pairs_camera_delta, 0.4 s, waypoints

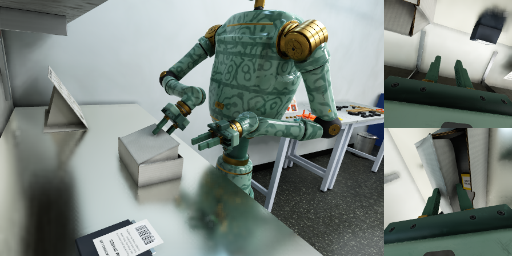R -127 27 890, -66 74 -14, 55 60 59, 34. L 21 50 722, -85 30 -43, 52 36 -77, 30. Base. Camera 1353, 10 -94 -33

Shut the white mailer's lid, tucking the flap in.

R: position x=+9 y=-2 z=+5 rotation rx=+12.3 ry=+6.8 rz=-17.9 grip=+13 | L: position x=+4 y=-2 z=-11 rotation rx=+0.3 ry=+0.2 rz=-0.8 | base forward=+0 left=+0 turn_left=+0.0
